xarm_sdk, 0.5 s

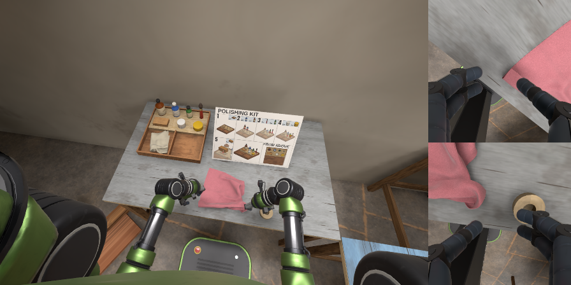R 333 -147 92, 1 0 -100, 25 -97 0, 44, tips 0 -31 146, 12 30 146, -12 30 147. L 334 148 90, 0 2 -100, 62 -79 -1, 43, tips 0 31 146, 12 -30 146, -12 -30 146. Base. Camera 99 11 977, 52 8 -85, 16 -99 0
right.set_servo_cartesian([332.6, -146.9, 91.8, 179.7, -0.3, 14.7])
right.set_gripper_position(294)
right.move_thumb(0.0, -30.9, 145.5)
right.move_index(11.5, 29.9, 146.3)
right.move_middle(-11.5, 29.9, 146.5)
left.set_servo_cartesian([333.9, 148.5, 90.4, -179.3, -0.5, 38.0])
left.set_gripper_position(293)
left.move_thumb(0.0, 30.8, 145.5)
left.move_index(11.5, -30.0, 146.4)
left.move_middle(-11.5, -29.5, 146.4)
base.move(0.0, 0.0, 0.0)

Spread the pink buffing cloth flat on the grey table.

right.set_servo_cartesian([332.8, -147.0, 91.7, 179.7, -0.3, 14.7])
right.move_thumb(0.0, -30.7, 145.6)
right.move_index(11.5, 30.0, 146.3)
right.move_middle(-11.5, 30.0, 146.5)
left.set_servo_cartesian([360.1, 137.6, 86.1, -166.9, -8.8, 8.5])
left.set_gripper_position(218)
left.move_thumb(0.0, 27.1, 145.6)
left.move_index(11.5, -26.0, 147.0)
left.move_middle(-11.5, -25.5, 147.0)
base.move(-0.1, -0.1, 0.0)
